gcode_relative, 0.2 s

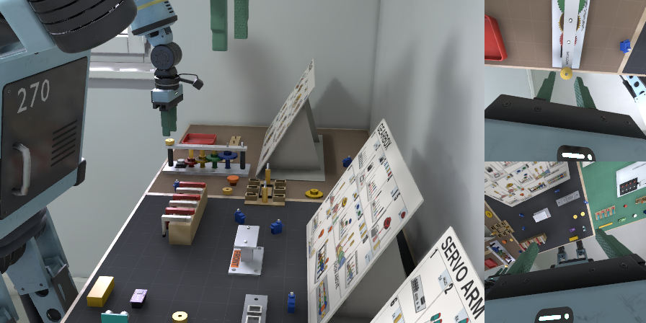R 430 -43 479, 0 0 -100, 0 -100 0, 110. L 84 582 121, 0 1 -100, -2 -100 -1, 37. Base. Camera 650 -871 600, -22 91 -35, 97 24 0

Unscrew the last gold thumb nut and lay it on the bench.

T2 G91 G1 X0.0 Y0.0 Z0.0 A0.0 B0.0 C-5.5 S37.1
